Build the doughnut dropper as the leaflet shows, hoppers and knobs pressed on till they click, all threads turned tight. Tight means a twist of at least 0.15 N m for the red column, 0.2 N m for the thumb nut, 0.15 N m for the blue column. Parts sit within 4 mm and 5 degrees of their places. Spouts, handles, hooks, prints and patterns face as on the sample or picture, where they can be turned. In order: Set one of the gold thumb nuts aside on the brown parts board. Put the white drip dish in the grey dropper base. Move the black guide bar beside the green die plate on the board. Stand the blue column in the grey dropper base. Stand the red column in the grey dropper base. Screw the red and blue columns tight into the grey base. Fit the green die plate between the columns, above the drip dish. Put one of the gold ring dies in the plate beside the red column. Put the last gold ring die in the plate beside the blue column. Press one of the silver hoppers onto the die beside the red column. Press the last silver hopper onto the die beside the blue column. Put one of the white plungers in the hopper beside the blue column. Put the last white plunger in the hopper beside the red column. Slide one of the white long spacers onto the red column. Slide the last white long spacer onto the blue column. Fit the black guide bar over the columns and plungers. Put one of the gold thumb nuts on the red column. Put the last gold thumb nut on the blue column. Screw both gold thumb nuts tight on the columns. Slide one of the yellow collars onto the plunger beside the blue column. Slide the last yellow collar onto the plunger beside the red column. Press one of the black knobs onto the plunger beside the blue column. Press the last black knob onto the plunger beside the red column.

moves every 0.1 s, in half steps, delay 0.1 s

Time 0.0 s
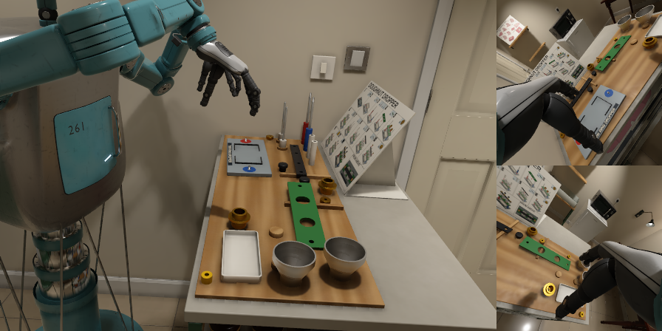C524 R492555459500600500596500472096t515488623i521606624m504606625e447516396 L480569550500600500404500528096t515512623i521394624m504394625e423573593

hold
B503497504
B511489513
B521479526
B531471537
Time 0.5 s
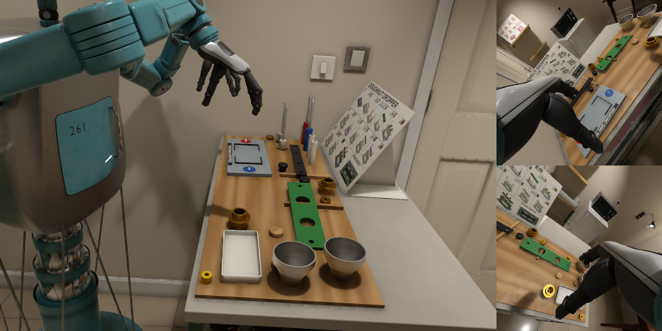C524 R496555458500600500597500476096t515488623i521606624m504606625e453516393 L479569548500600500403500524096t515512623i521394624m504394625e421573589

B538465544
B541461549
B541461550
B539464547
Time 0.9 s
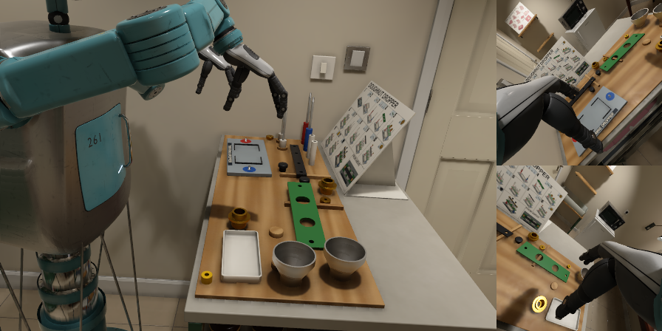C524 R508555455500600500599500489096t515488623i521606624m504606625e471516386 L480569542500600500401500511096t515512623i521394624m504394625e418573578

B533469540
B525477530
B515486518
hold
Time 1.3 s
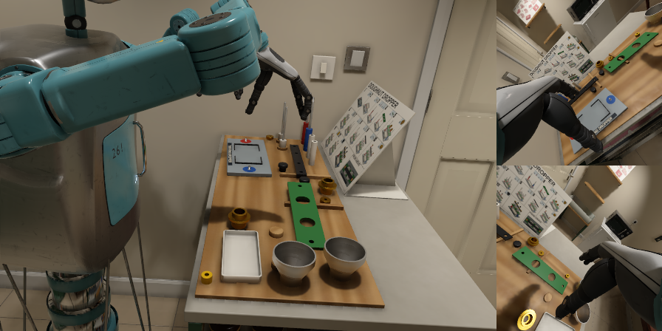C524 R519555453500600500600500500096t515488623i521606624m504606625e491516381 L482569537500600500400500500096t515512623i521394624m504394625e415573564

hold
B500500500
R500502500 L500502500
R505504497e500494500 Le493498495
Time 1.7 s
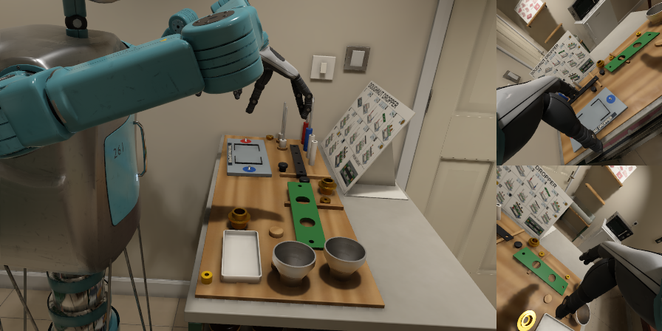C524 R519555454500600500600500500096t515488623i521606624m504606625e493516381 L481569538500600500400500500096t515512623i521394624m504394625e415573563

Re498488498 Le485492490
Re498484498 Le482490487
R498500500e498486500 Le482490487
Re498486500 L502500498e483490490
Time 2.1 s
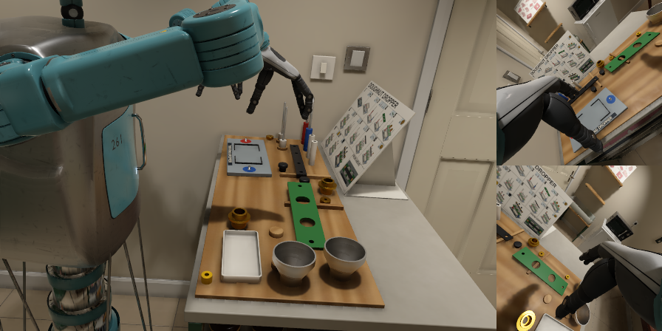C524 R519555454500600500600500500096t515488623i521606624m504606625e493514380 L481569537500600500400500500096t515512623i521394624m504394625e413572561

R502500500 Le489492492
hold
hold
hold
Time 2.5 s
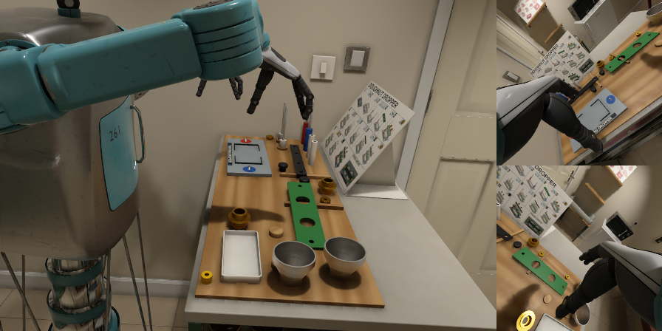C524 R520555454500600500600500500096t515488623i521606624m504606625e493511380 L481569537500600500400500500096t515512623i521394624m504394625e410570560

hold
hold
hold
R498502500502500502500
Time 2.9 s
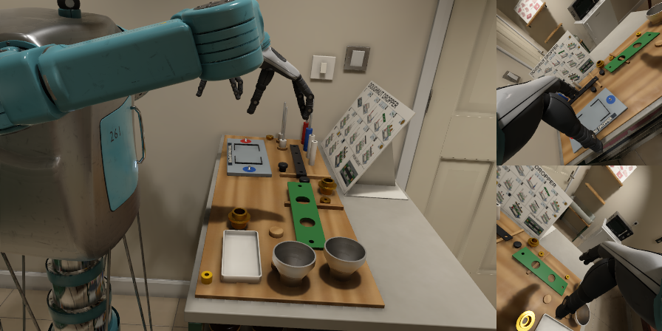C524 R520555454500600500600500500096t515488623i521606624m504606625e493511380 L481569537500600500400500500096t515512623i521394624m504394625e410570560

R495506503507500507500
R493514505516502514500
R489520509524504519500
R485524510533506527500 L500500500
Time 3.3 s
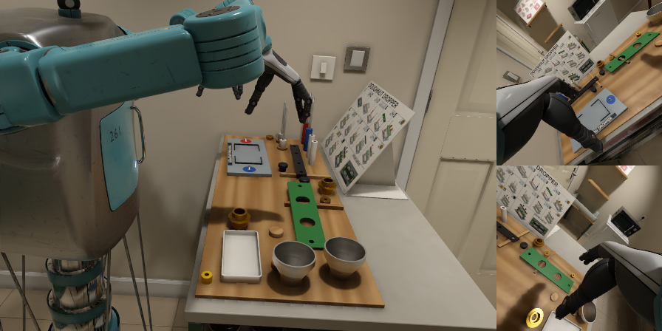C524 R518557455493599508600508500096t515488623i521606624m504606625e494514378 L482569537500600500400500500096t515512623i521394624m504394625e410570560

R480522511540508536500e508544455
R476520511547512543500e505548446
R476514511554518548500e502560440
R479504507559524553500
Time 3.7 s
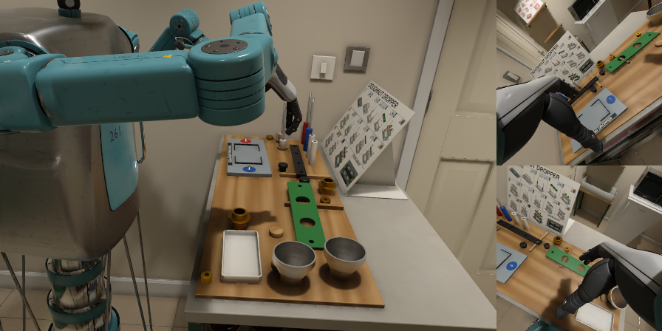C524 R513561459468586539594535499096t515488623i521606624m504606625e495523370 L482569537500600500400500500096t515512623i521394624m504394625e410570560

R484494500565528559500
R493484489568534564500e479588420
R508476473569540568500e467586417
R522468457571544572500e453586413
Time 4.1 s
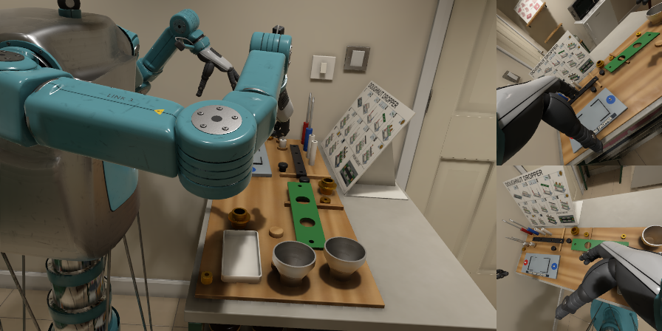C524 R510557459454538580570572506096t515488623i521606624m504606625e493540355 L482569537500600500400500500096t515512623i521394624m504394625e410570560

R537466436573550574500e439584413
R550470414570554576500e427576413
R559476391568556576500
R564486369566558576500
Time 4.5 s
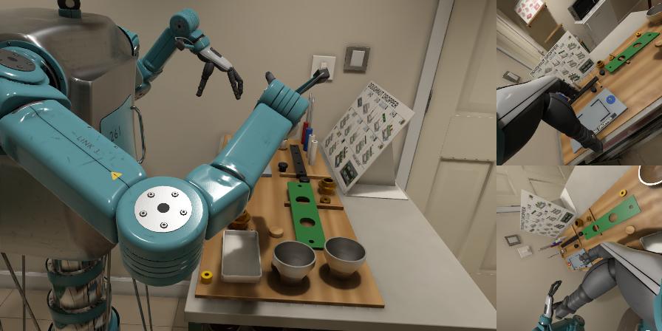C524 R520548444487471595529590531096t515488623i521606624m504606625e481558336 L482569537500600500400500500096t515512623i521394624m504394625e410570560

R565500351565560573500
R560512339561562569500
R553522332558562566500
R541530330554560562500
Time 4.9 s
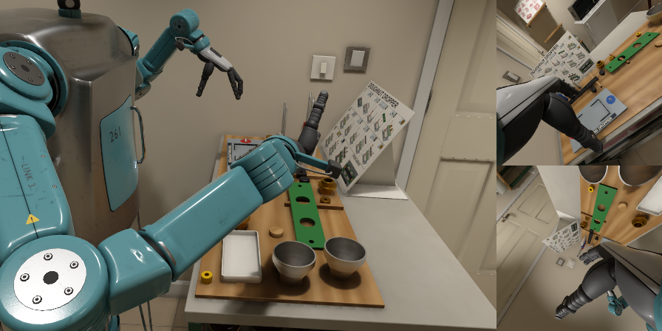C524 R537548406557443558503573568096t515488623i521606624m504606625e454565315 L481569537500600500400500500096t515512623i521394624m504394625e410570560

R527534334551558555500
R513538342546556549500
R502538353540554544500
R494536368537552539500
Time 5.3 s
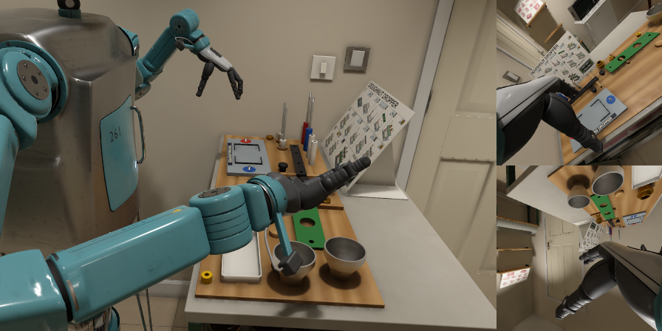C524 R542555373589457515511551585096t515488623i521606624m504606625e440560306 L481569537500600500400500500096t515512623i521394624m504394625e410570560

R487532385532550535500
R483530401526544530500
R479526414523540525500
R479524431519536521500
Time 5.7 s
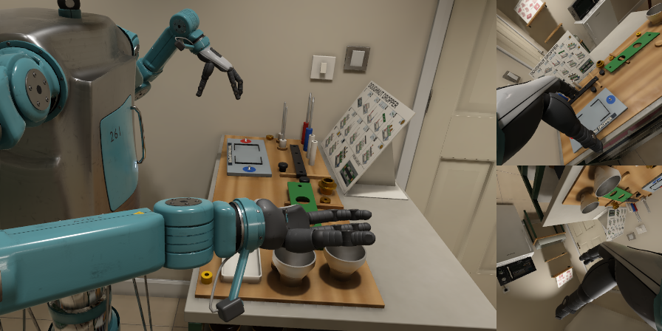C524 R540563348595482475530536588096t515488623i521606624m504606625e429546300 L481569537500600500400500500096t515512623i521394624m504394625e410570560

R479520445516532518500
R482518457514526516500
R484514468511522512500
R487510476507516509500e504470501 Le500498500
